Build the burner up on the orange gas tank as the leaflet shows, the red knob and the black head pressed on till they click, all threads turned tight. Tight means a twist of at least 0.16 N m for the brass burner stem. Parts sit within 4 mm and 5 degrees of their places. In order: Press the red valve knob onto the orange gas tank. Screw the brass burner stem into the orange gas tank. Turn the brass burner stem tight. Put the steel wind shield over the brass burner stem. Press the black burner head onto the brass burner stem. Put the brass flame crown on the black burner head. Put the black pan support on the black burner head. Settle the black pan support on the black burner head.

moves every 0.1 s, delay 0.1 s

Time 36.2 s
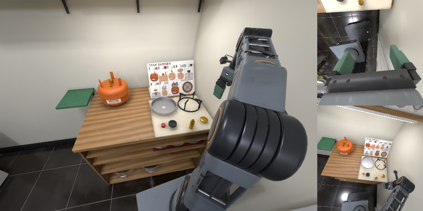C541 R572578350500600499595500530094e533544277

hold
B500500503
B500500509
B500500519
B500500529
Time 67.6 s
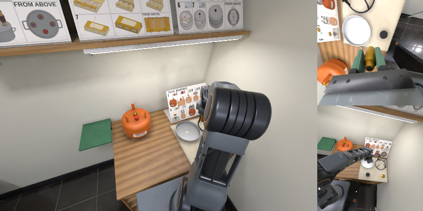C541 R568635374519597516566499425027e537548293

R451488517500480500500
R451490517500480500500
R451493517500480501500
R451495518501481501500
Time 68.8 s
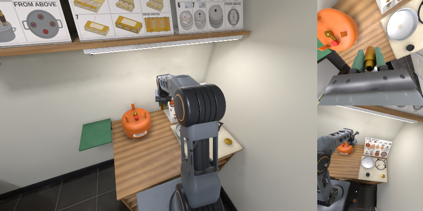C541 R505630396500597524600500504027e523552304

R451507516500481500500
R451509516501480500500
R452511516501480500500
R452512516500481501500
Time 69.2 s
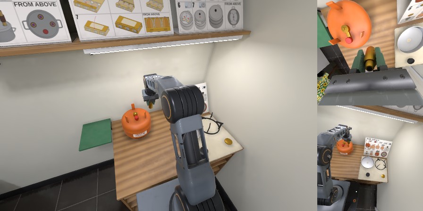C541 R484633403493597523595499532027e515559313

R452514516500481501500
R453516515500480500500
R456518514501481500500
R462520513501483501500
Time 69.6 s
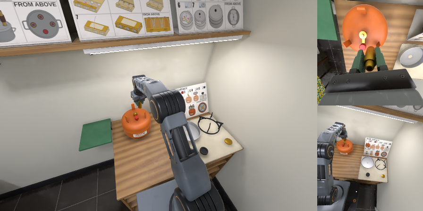C541 R464639409486597520582500558027e506569323

R474521509500488501500
R486519505500493500500
R495511502500497500500
hold
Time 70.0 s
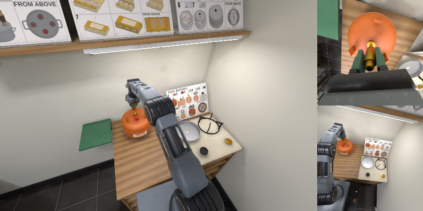C541 R455648412483597517571500570027e500580329

hold
hold
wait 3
R500507500
R500514500
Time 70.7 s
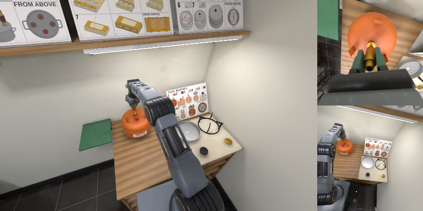C541 R455648413483597517571500570027e500581329

R500518500
R500516500
R500513500
R500509500
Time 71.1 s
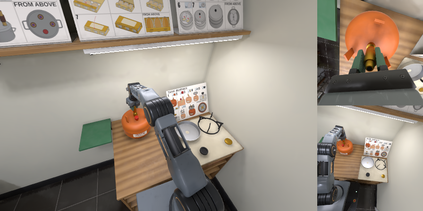C541 R455655413483597517571500570027e499583331

hold
hold
R500502500500500501517
hold
hold
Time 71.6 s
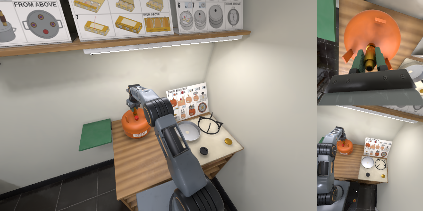C541 R455657413483597517571500570028e499584331

hold
hold
hold
R500499500500499499500
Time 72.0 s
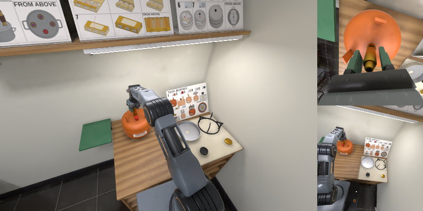C541 R455657413482597517571501570045e499584331

R501500500498499497500
R501500499495500494500
R501500498491500492500
R501500498490500490500
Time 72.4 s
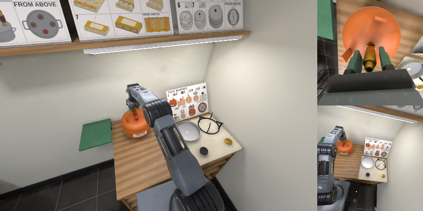C541 R455657412488599512571500570045e498586332

R502501499491500491500
R502500499494498493500
R501500499497484496500
R500500499499468499500
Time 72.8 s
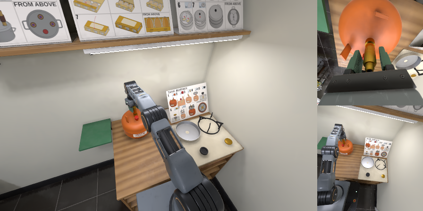C541 R456657412500600501568500573045e494599336

R500500500500461500500
R500500500500463500500
R500500500500476500500
hold
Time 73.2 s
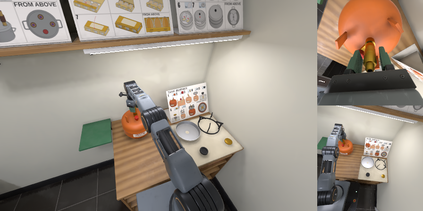C541 R455657412500600499522500598045e494601337

hold
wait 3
R501499500500500500472
hold
hold
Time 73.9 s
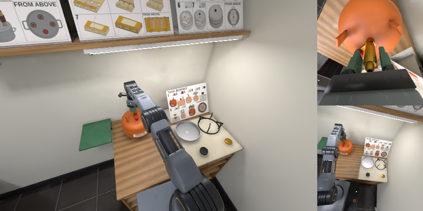C541 R456657412500600500519500598045e494601337

hold
hold
hold
hold
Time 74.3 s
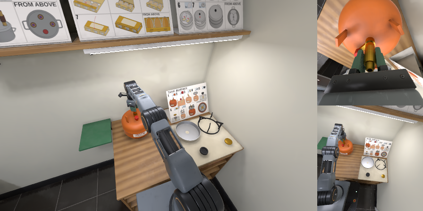C541 R456657412500600500519500598028e494601337

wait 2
R500502500
R500503500500504500500
R500503500500523500500
R500503500500543500500
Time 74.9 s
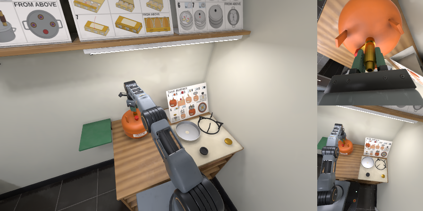C541 R456657412500600500525500597027e494601337

R500503500500553500500
R500503500500556500500
R500503500500556500500
R500503500499556500500
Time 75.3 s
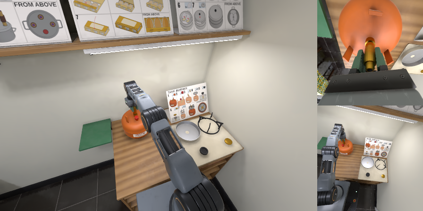C541 R456657412500600500586500552027e494600337

R501502501499556500500
R501502501499556501500
R501502500499556501500
R501502500499556501500
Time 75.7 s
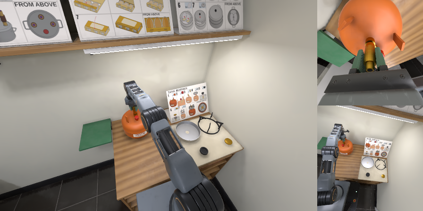C541 R456657412500600500596500473027e494600337

R501502500499556501500
R501502500499556501500
R501502500499556501500
R501502500500556501500
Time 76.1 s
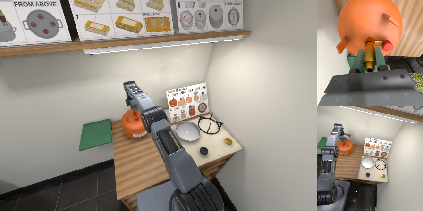C541 R456657412501600500546500411027e494601336

R502502500500556501500
R502501500500556501500
R502501500500557501500
R502501500500552501500
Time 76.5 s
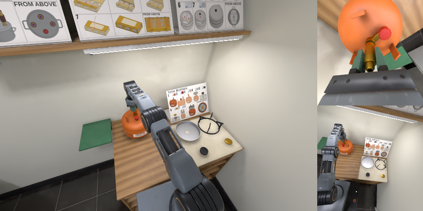C541 R456657412501600500465500406027e494601336

R502501499500533501500
hold
hold
hold
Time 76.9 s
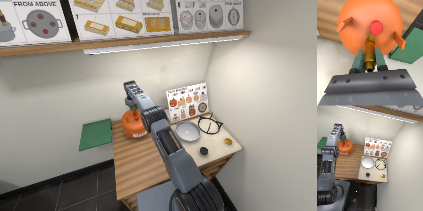C541 R456657412500600501432501427027e494600336

R502501499500500500510
R502501499500500500507
hold
R501500500500500501500
R499499500500488501500
R500500500500467500500
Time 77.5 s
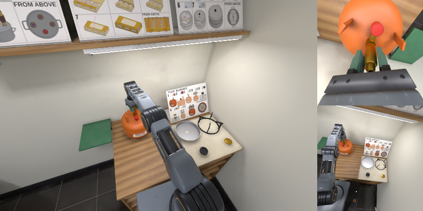C541 R456657412500600500432500427034e494600336

R500500500500452500500
R500500500500448500500
R500500500501446500500
R500500500501446500500
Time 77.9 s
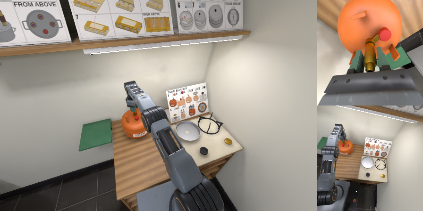C541 R456657412500600500486500401034e494600336

R500500500500447500500
R500500500500446500500
R500500500501446500500
R500500500501447500500
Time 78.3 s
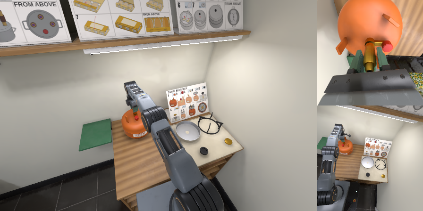C541 R456657412500600500562500422034e494600336

R500500500500447499500
R500500500500446499500
R500500500500447500500
R500500500500446500500
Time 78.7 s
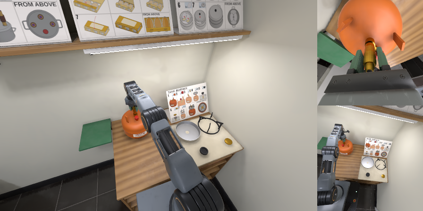C541 R456657412500600500599500489034e494601336

R500500500501447500500
R500500500501446500500
R500500500500446500500
R501500500500446500500
